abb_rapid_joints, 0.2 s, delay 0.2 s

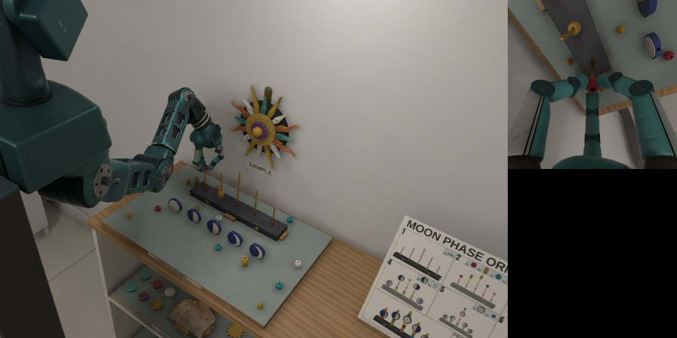R joints -17 50 69 -40 -103 -118, 622 98 144, 0 0 -100, -51 86 0, 14, tips 0 -15 152, 14 8 151, -13 8 151. Torso joints 663. Base. Camera -302 -552 952, 72 37 -58, 50 -86 8
MoveAbsJ [-17.4,49.6,68.6,-39.9,-103.3,-118.1], vmax, fine, tool0;
g_MoveTo 14.1;
Set_thumb [0.0,-14.8,151.8];
Set_index [13.5,7.8,151.3];
Set_middle [-13.5,7.8,151.3];
Set_torso [663.0];
Set_base [0.0,0.0,0.0];

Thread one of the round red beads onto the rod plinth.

MoveAbsJ [-17.4,49.3,67.0,-39.7,-101.9,-116.8], vmax, fine, tool0;
g_MoveTo 0.0;
Set_thumb [0.0,-3.4,146.3];
Set_index [-0.1,0.0,143.6];
Set_middle [-0.4,0.0,143.8];
